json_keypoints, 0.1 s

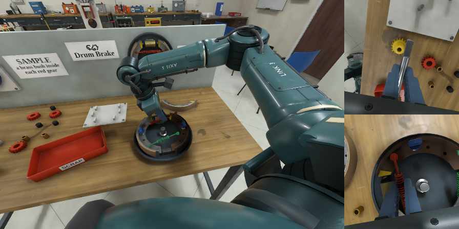R 437 -183 89, -12 -39 -91, -95 30 -1, 11. L 544 392 153, 0 0 -100, 96 -30 0, 10. Base. Head -29 43. Camera 103 -40 436, 65 -35 -68, -48 -88 0
{"right": {"points": [451.2, -136.9, 198.3, 452.0, -188.0, 88.6, 422.7, -178.7, 88.4]}, "left": {"points": [544.6, 392.3, 273.3, 558.5, 387.8, 153.2, 529.6, 396.8, 153.3]}, "base": [0.0, 0.0, 0.000], "head": [-0.498, 0.746]}

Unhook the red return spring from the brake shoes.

{"right": {"points": [451.7, -135.9, 199.3, 447.0, -186.2, 89.9, 427.9, -180.1, 89.8]}, "left": {"points": [544.1, 392.5, 273.6, 553.2, 389.5, 153.6, 534.1, 395.4, 153.7]}, "head": [-0.496, 0.746]}
